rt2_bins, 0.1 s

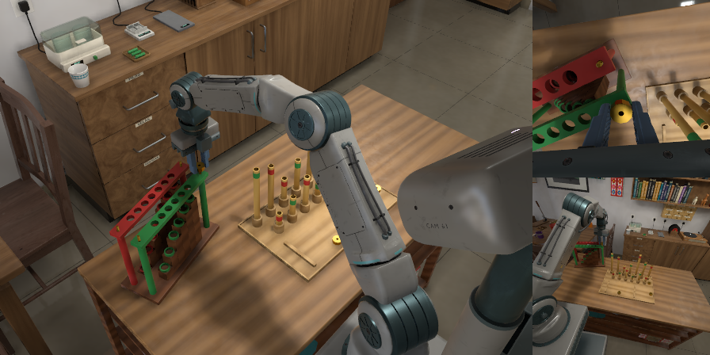R 675 -72 248, 0 0 -100, -10 -100 0, 26. Base. Camera -96 516 1119, 49 -53 -69, -74 -68 0

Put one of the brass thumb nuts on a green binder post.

0 128 128 126 128 128 128 254 128 128 128
